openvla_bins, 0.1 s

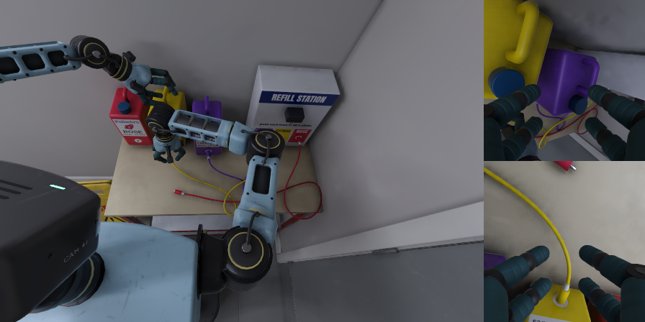R -266 -22 807, -18 44 88, -94 19 -28, 27, tips 19 -22 131, 19 22 131, -19 22 131, -19 -22 132. L -241 -215 694, 52 18 83, 79 -47 -39, 44, tips 19 30 131, 19 -30 131, -19 -30 131, -19 30 131. Base. Camera 841, 11 -45 -89

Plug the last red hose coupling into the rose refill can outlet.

132 135 125 130 122 115 61 128 128 128 128 128 128 128 128 128 128 128 128 111 132 124 128 128 128 101 128 128 128 128 128 128 128 128 128 128 128 128 128 128 128
